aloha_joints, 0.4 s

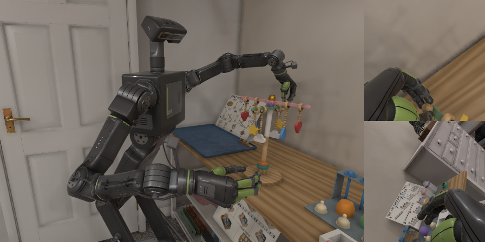R joints -16 39 31 115 93 -35 50, 461 -372 1100, 57 82 0, 82 -57 -8, 30, tips 15 24 125, 24 69 126, 6 69 125, -10 40 66, -22 39 59. L joints 122 54 -112 86 79 -87 74, 548 378 1160, -8 -8 -99, -71 -69 12, 8, tips 15 -35 124, 24 -58 124, 6 -59 125, -10 -43 56, -22 -42 51. Torso joints 475. Base. Camera 510 -932 1383, -36 89 -27, 93 37 0
[2.125, 0.934, -1.955, 1.509, 1.378, -1.515, 1.294, 0.09, 0.015, -0.035, 0.124, 0.024, -0.058, 0.124, 0.006, -0.059, 0.125, -0.010, -0.043, 0.056, -0.022, -0.042, 0.051, -0.283, 0.673, 0.544, 2.002, 1.618, -0.605, 0.881, 0.31, 0.015, 0.024, 0.125, 0.024, 0.069, 0.126, 0.006, 0.069, 0.125, -0.010, 0.040, 0.066, -0.022, 0.039, 0.059, 0.475, 0.000, 0.000, 0.000]

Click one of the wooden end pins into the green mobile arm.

[2.110, 0.949, -1.946, 1.495, 1.396, -1.494, 1.281, 0.00, 0.016, -0.052, 0.118, 0.022, -0.053, 0.123, 0.005, -0.048, 0.120, -0.010, -0.043, 0.056, -0.022, -0.042, 0.051, -0.283, 0.673, 0.544, 2.002, 1.618, -0.605, 0.882, 0.32, 0.015, 0.025, 0.125, 0.024, 0.070, 0.125, 0.006, 0.069, 0.125, -0.010, 0.040, 0.065, -0.022, 0.039, 0.060, 0.475, 0.000, 0.000, 0.000]
